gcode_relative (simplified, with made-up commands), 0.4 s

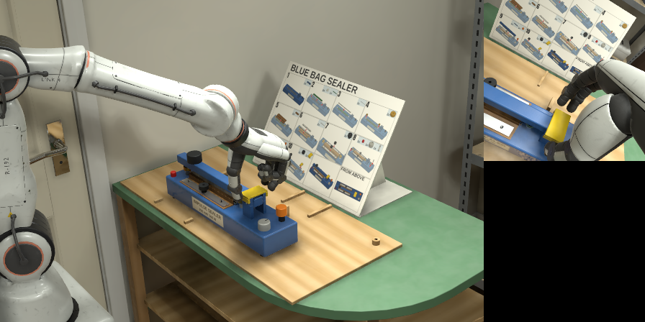R 585 -61 140, 2 17 -99, 100 1 2, 67, tips 22 22 177, 34 110 178, 9 110 178, -14 58 91, -31 56 82. Base. Camera -321 -1293 960, 52 73 -44, 80 -60 -5

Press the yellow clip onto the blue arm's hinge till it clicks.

G91 G1 X-0.1 Y-0.2 Z13.9 A0.0 B0.0 C0.0 S66.6
M100 (ring) 0.0 -1.0 1.9
M100 (little) 0.8 -1.1 1.5
